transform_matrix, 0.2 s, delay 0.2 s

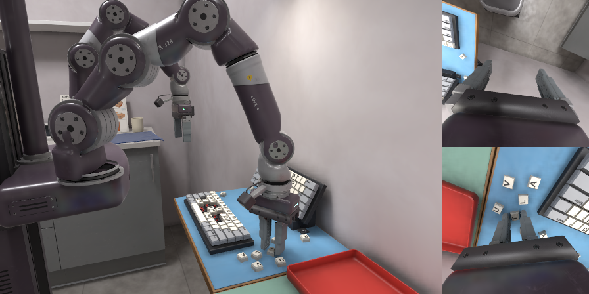R 402 -371 21, 0 0 -100, -45 89 1, 24. L 382 177 177, 0 0 -100, 0 100 0, 94. Base. Camera 67 -816 369, 42 88 -22, 90 -44 -2
right matrix: -0.893 -0.450 -0.003 0.402 -0.450 0.893 0.005 -0.371 0.001 0.006 -1.000 0.021; gripper: 0.024
left matrix: -1.000 0.000 -0.002 0.382 0.000 1.000 0.001 0.177 0.002 0.001 -1.000 0.177; gripper: 0.094
base: 0.000 0.000 0.000

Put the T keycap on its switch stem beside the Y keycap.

right matrix: -0.897 -0.442 -0.005 0.402 -0.442 0.897 0.006 -0.371 0.002 0.007 -1.000 0.016; gripper: 0.014
